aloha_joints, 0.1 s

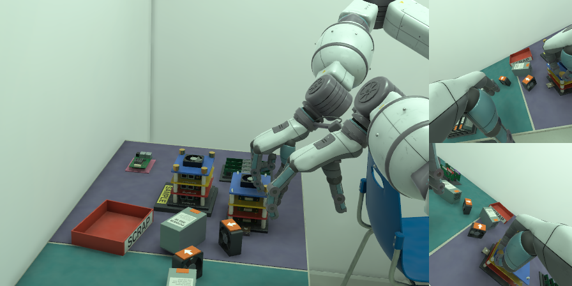R joints -19 122 39 129 52 -57 90, 667 -263 125, 4 0 -100, 99 -12 4, 1, tips 22 43 153, 24 74 155, 9 55 79. L joints 119 29 -83 123 54 -97 90, 641 -50 179, 0 0 -100, -100 0 0, 119, tips 22 14 152, 30 -130 154, 6 -130 154. Torso joints 368. Camera 1000 915 695, -15 -92 -36, -99 15 5
[2.081, 0.505, -1.446, 2.148, 0.943, -1.701, 1.563, 1.00, 0.022, 0.014, 0.152, 0.030, -0.130, 0.154, 0.006, -0.130, 0.154, -0.325, 2.127, 0.685, 2.257, 0.906, -0.998, 1.568, 0.01, 0.022, 0.043, 0.153, 0.024, 0.074, 0.155, 0.009, 0.055, 0.079, 0.368]

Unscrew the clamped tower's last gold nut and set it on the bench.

[2.081, 0.505, -1.446, 2.148, 0.943, -1.701, 1.563, 1.00, 0.022, 0.014, 0.152, 0.030, -0.130, 0.154, 0.006, -0.130, 0.154, -0.309, 2.124, 0.685, 2.257, 0.923, -1.000, 1.554, 0.00, 0.022, 0.046, 0.152, 0.024, 0.071, 0.154, 0.009, 0.055, 0.080, 0.368]
